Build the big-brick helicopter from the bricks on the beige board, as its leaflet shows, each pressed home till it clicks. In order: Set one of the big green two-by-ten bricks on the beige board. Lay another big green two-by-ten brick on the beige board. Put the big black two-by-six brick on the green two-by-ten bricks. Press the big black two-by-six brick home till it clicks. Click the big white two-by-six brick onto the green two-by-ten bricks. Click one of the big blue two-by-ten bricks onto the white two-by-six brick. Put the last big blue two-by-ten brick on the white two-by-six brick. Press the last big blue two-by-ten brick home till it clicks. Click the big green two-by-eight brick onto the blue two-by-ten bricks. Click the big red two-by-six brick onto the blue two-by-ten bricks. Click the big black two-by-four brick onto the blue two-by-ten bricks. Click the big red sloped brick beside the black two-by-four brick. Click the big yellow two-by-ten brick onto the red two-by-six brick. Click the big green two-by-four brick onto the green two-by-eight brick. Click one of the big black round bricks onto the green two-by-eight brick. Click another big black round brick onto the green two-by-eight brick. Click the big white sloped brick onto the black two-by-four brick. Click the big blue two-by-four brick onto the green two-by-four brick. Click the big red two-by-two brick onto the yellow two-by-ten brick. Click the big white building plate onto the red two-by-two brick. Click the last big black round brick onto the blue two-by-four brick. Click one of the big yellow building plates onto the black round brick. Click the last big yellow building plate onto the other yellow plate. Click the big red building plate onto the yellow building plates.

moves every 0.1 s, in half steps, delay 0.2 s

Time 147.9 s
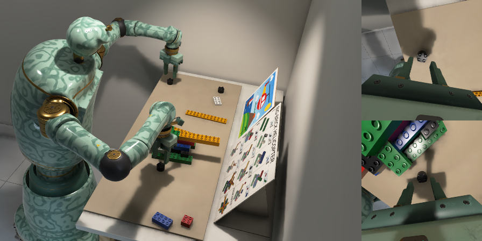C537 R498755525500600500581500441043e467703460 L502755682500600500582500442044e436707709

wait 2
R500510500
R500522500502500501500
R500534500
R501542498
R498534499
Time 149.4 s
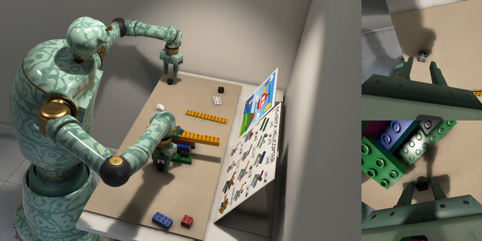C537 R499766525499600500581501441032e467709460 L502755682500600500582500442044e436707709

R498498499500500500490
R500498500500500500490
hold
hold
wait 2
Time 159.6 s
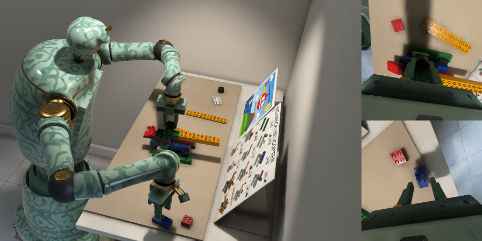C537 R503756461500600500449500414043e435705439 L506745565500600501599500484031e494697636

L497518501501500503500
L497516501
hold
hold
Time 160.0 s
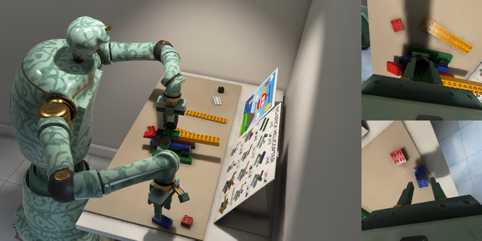C537 R503756461500600500449500414043e435705439 L506746565500600500599500484031e494698636

L497508501
L497502501500500500510
L497500501
hold
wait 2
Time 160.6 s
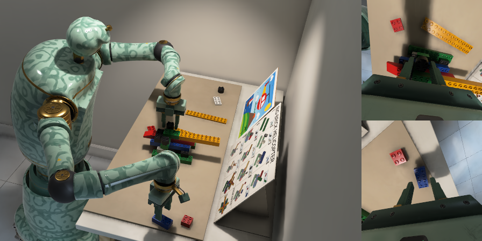C537 R503756461500600500449500414043e435705439 L506746565500600500599500484041e494698636

hold
L500488500
L499474502
L498462504500498500500
L496456511500490500503
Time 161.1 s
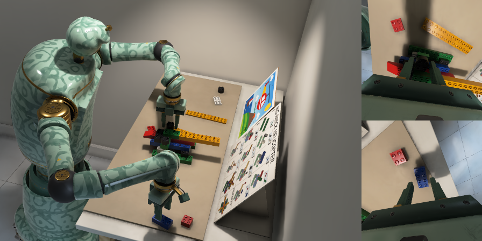C537 R503756461500600500449500414043e435705439 L506745565500600500599500484041e493696636

L491460538500470500500
L484470567500448500500
L479484593500428500500e477464592
L475496612500412500500e466468609
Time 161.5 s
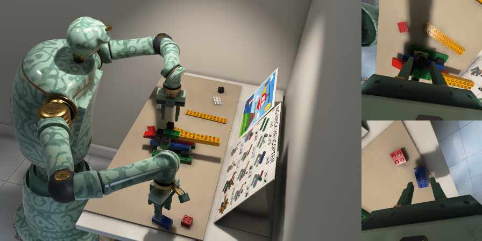C537 R503756461500600500449500414043e435705439 L505736571500600500600500501044e491687644

L474512623500404500500e456478615
L473524624501402503500
L472542622501402503500
L472556617500404500500
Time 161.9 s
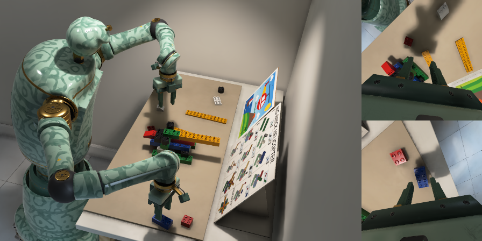C537 R503756461500600500449500414043e435705439 L499737595501600500578499562044e482682669

L476562603500418500500
L481560581501438503500
L488550546501462503500
L494534519500484500500
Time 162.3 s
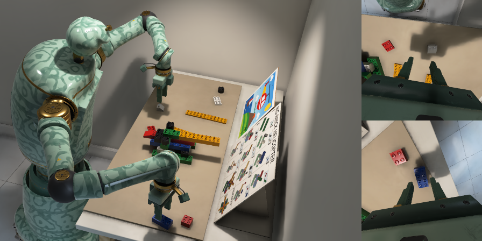C537 R503756461500600500449500414043e435705439 L494749619500600500523500597044e469688688

L496516507
hold
hold
hold
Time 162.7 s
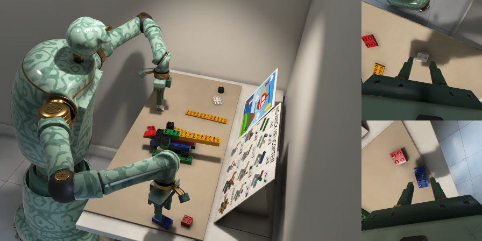C537 R503756461500600500449500414043e435705439 L493755623500600499511501599044e467691691

hold
hold
L500500500500498500500
hold
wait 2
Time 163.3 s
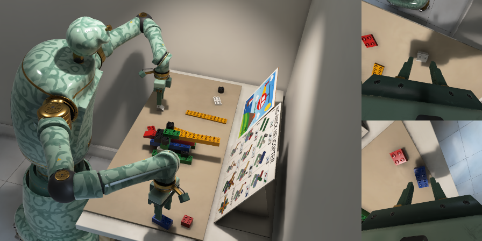C537 R503756461500600500449500414043e435705439 L493755623500600500511500599044e467690690

L499508502
L501520503
L501532503502498501500
L502538501
L500530500
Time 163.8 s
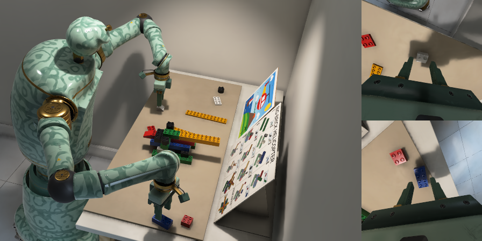C537 R503756461500600500449500414043e435705439 L493758624500600500510500599044e468693690

L498520499
hold
hold
L499500502
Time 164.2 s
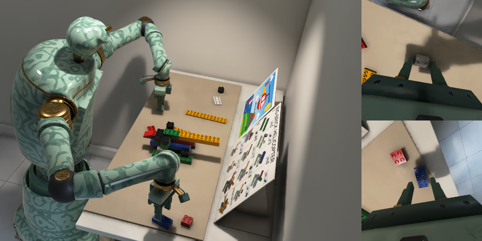C537 R503756461500600500449500414043e435705439 L493765624499600501510500600044e469695690

L499500502499500497460
L499498502500500500460
L498498499500500500468
hold
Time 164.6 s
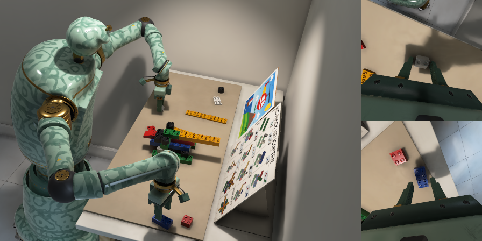C537 R503756461500600500449500414043e435705439 L493765624500600500510500600031e469695690

hold
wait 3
L499492502
L500484500
L499474497500504500500
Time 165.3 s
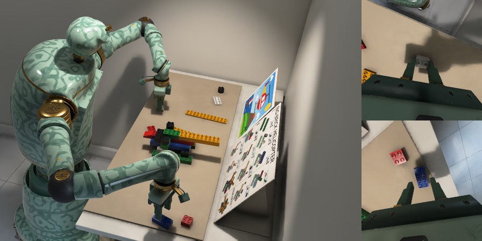C537 R503756461500600500449500414043e435705439 L493765624500600500510500600031e469695690

L500464491500512500500
L499454472500536500500
L498450453502564501500
L498446437502584501500
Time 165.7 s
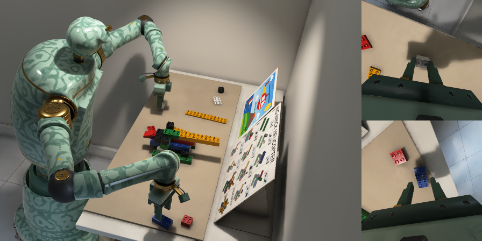C537 R503756461500600500449500414043e435705439 L494758622500600500518500598031e470691688

L499446427500596500500
L498448424500602500500
L498452424499602502500
L498458424499602502500
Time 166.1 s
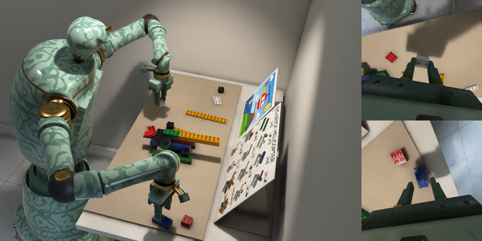C537 R503756461500600500449500414043e435705439 L494746608500600501575499566031e479687676

L498468424500602500500
L498478424500602500500e538522427
L498488424500602500500e535534423
L498496424498602499500
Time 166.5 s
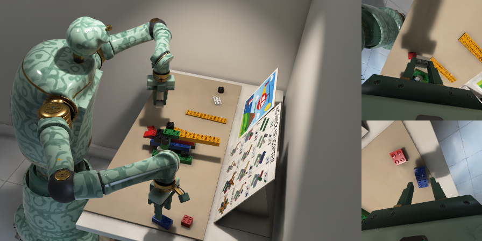C537 R503756461500600500449500414043e435705439 L494738591500600501600500493031e487688660

L498500424498602499500
L500506425498602499500
L500510425498602499500e514552416
L499514427499598497500e508558418
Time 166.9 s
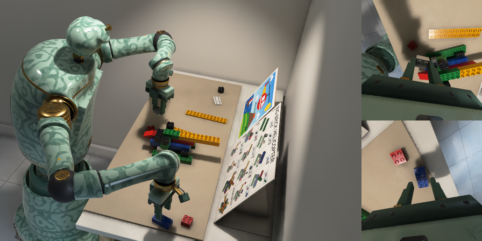C537 R503756461500600500449500414043e435705439 L493737574499600501565501424031e493696642

L499520431499592497500e502556421
L499520447498572499500e498542442
R500498500 L498514467498546499500e496518466
L499506486498522499500e498502487
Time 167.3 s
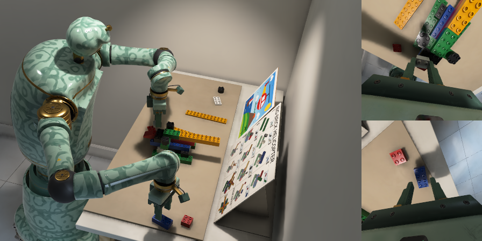C537 R503756461500600500449500414043e435705439 L493741558499600501499501400031e494707626

hold
hold
hold
hold
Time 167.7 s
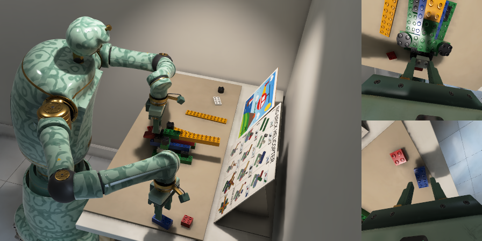C537 R504756461500600500449500414043e435705439 L494742555500600500484500401031e493707624

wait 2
L507502499
L516506500501500498500
L513506500
L507504499
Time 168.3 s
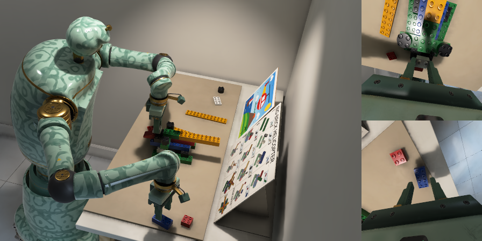C537 R503756461500600500449500414043e435705439 L495743555500600500484500401031e493708624

L504504500
L502504501
L499504502
L497506501
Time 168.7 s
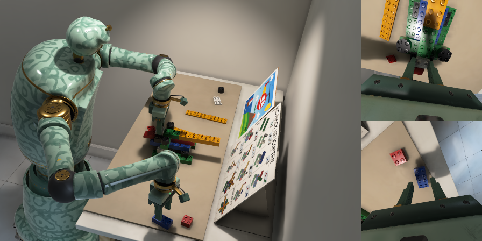C537 R504756461500600500449500414043e435705439 L497744555500600500484500401031e493709624

L498506499
L500504500
L500508500
L500512500
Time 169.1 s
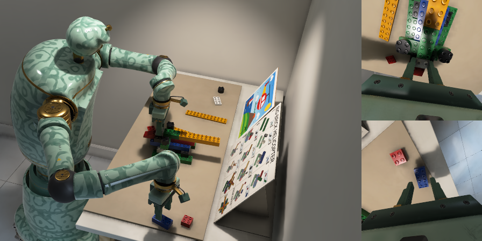C537 R503756461500600500449500414043e435705439 L497745555500600500484500401031e493710624

L500518500502500501500
L500520500
hold
hold
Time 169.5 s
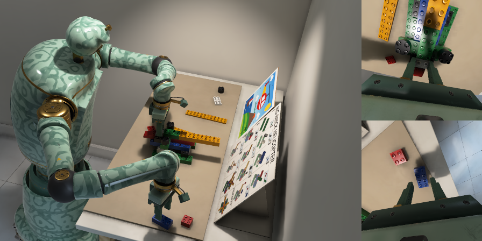C537 R503755461500600500449500414043e435705439 L497746555500600500484500401031e493710624

R499510502 L500510500
R498522504 L500502500
R499534502
R500538500500502500500
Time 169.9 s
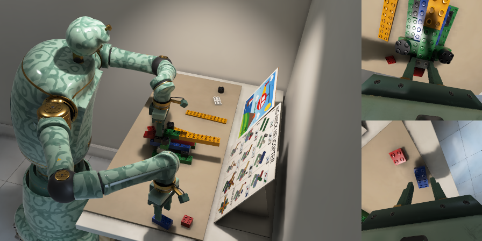C537 R503758461500600500449500414043e435706439 L497746555500600501484501401031e493710624

R500532500
R500522500
hold
hold
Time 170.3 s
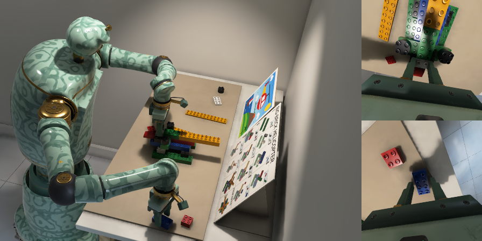C537 R503765461500600500448500414043e435708439 L497746555500600501484501401031e493710624

hold
R500500500500500500460 L499502502500500500510
R500500500500500500460
R497500501500500500469 L498500499
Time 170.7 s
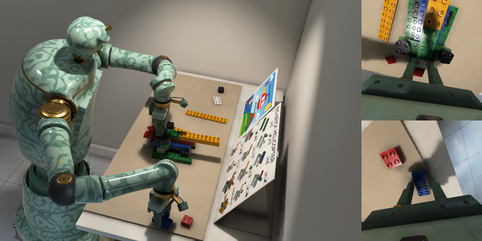C537 R503766461500600500448500414031e435708439 L497746555500600500484500401041e493710624

L498498499
hold
hold
R500492500 L500488500
R500484500 L499474502
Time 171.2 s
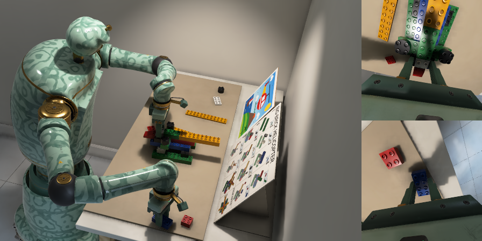C537 R503766461500600500448500414030e435708439 L497746555500600501484501401041e493710624

R500472504 L500458504498498499500
R500462513500498500500 L506448510500496500503
R502454538500494500500 L521450528500494500503e501464519
R505448562500492500500 L539458549500488500500e502474542
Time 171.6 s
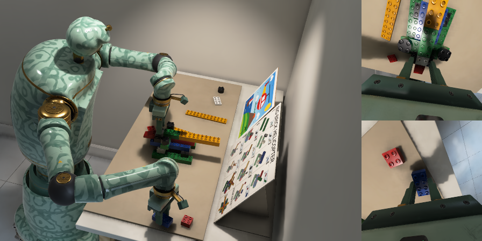C537 R503761462500600500448500414030e435706439 L497739555500600500485500401041e494703625

R507444591500490500500 L556474572500482500500e501472564
R509442612500486500500 L568488588500478500500e497478576
R510444619500486500500 L574494595500476500500e495494575
R510446619502486501500 L574496595500476500500
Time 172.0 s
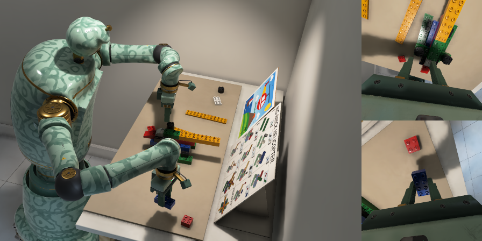C537 R505750478500600500455500411030e444702443 L507732568500600500496500400044e494697638

R510454619502486501500 L574500593500476500500
R510462619500486500500 L573498592501476498500
R507472620500486500500 L570498588501478498500
R509482621502484501500 L563498580501482498500
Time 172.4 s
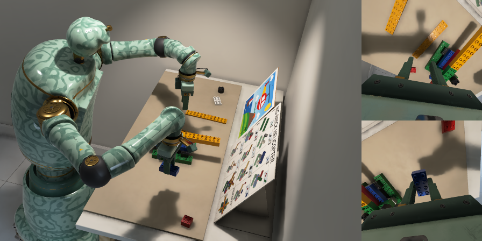C537 R507739504500600500465500406030e461697455 L524731589500600500514500401044e492698651

R510492619503484499500 L546500557500486500500
R511498618501486498500 L526500535500490500500
R510502610501488498500 L510498515
R509506601501488498500
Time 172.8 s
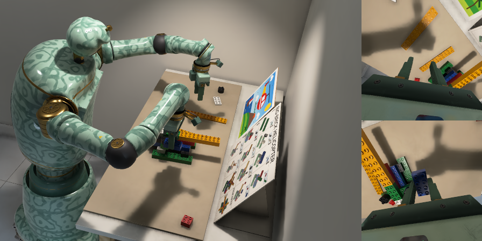C537 R509736531500600500476500403030e475695473 L536731604499600499527500404044e490699656

R505510574501490498500 L498498499501500498500
R503510545503494499500
R503506520
hold
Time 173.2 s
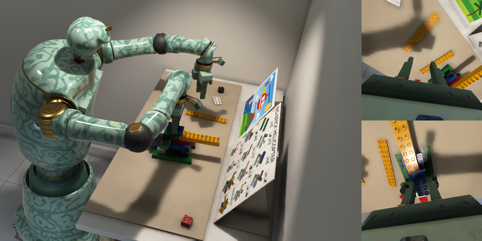C537 R511737550500600499484499401030e482695487 L536731605500600500528500404044e490699656

hold
hold
hold
hold
hold
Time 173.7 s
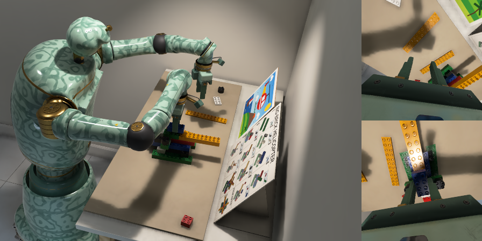C537 R511738552500600500484501401030e482696487 L536731605500600500528500404044e490699656

R500506500
R500512500498502499500
R500512500
R498508499
R498504499
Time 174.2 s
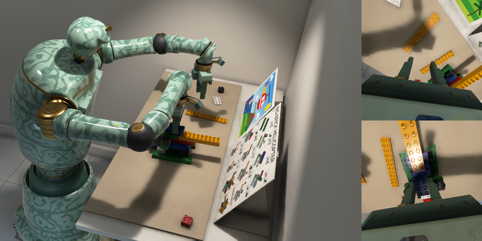C537 R512740552500600500483500401030e482697487 L536731605500600500528500404044e490699656

R498504499
R500508500
R498514499499500502500
R498522499 L500500500
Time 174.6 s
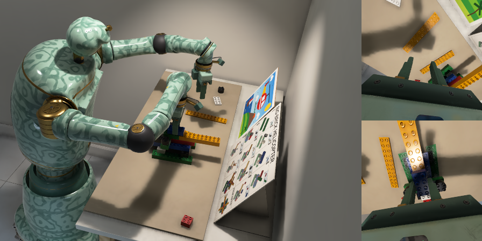C537 R512741552500600500483500401030e482698487 L536731605500600500528500404044e490699656

R498528499
hold
hold
R498512499
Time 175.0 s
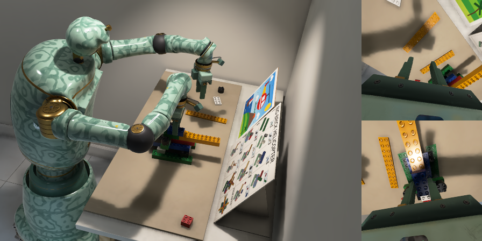C537 R512742552500600500483500401030e482698487 L536731605500600500528500404044e490699656

R498504499500500500510
R498502499
hold
hold
hold
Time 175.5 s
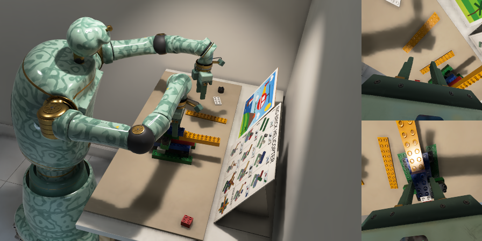C537 R512742551500600500483500401040e482698487 L537732605500600500528500404044e490699656

hold
R499480502 L505500503
R497460501 L514502508
R497456501 L524512515
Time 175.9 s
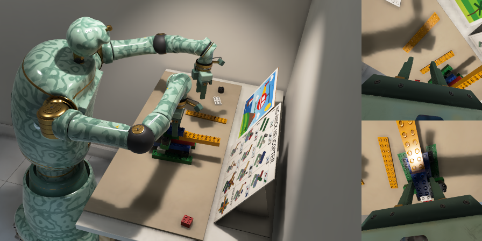C537 R512740552500600500483500401040e482697487 L537731606500600500528500404044e490699656

R500464500 L530522516
R500480500 L526524514
L518522510
L508512507
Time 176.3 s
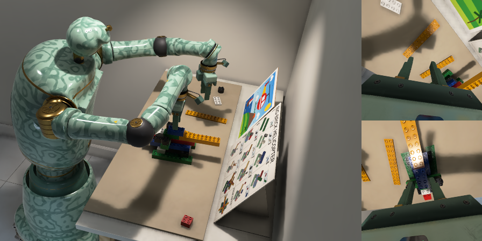C537 R512733552500600500483500401040e481692488 L543735609500600500528500404044e491702654

hold
hold
L498500499
hold
B500498494
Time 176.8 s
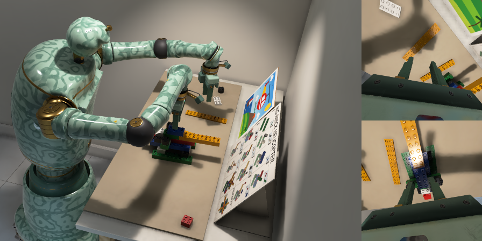C537 R512733552500600500483500401040e481692488 L544737610500600500528500404044e491704654

B501495483
B501492471
B501490460
B501487450
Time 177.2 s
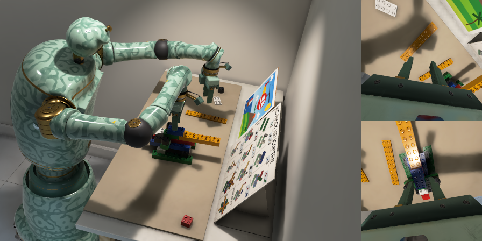C537 R511733546500600500479500402040e477692481 L545737602500600500525500403044e495704646

B501485440
B501483433
R498498499 B502481429
B502480426
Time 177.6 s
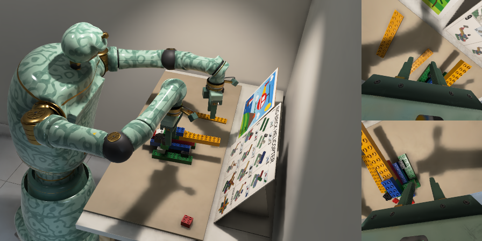C537 R504733519500600500464500407040e459692459 L548737569500600500508500400044e506704618

B501480424
B501481425
B501482429
B501483434
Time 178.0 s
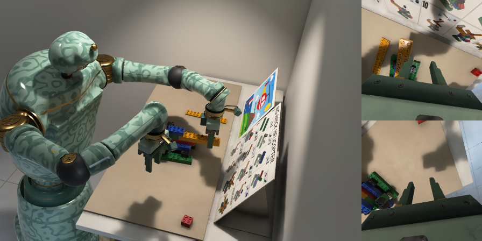C537 R488733483500600500443500418040e430692435 L541737522500600500485500401044e512704580

B502484441
B502487450
B501490460
B500492471
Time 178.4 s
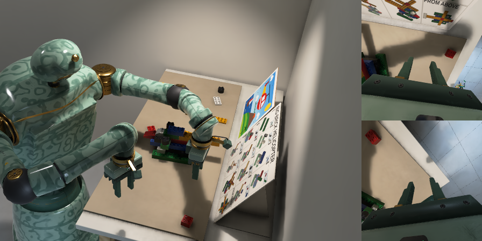C537 R468733457500600500428500430040e404692422 L528737485500600500467500406044e511704549

B500495483
hold
hold
hold
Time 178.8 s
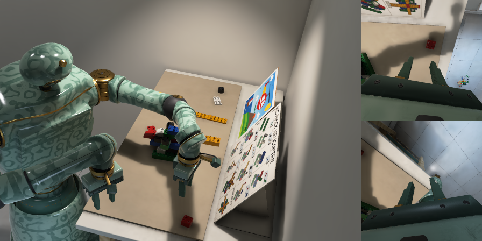C537 R458733448500600500423500436040e394692418 L520737471500600500459500409044e509704539

hold
hold
hold
L502506496
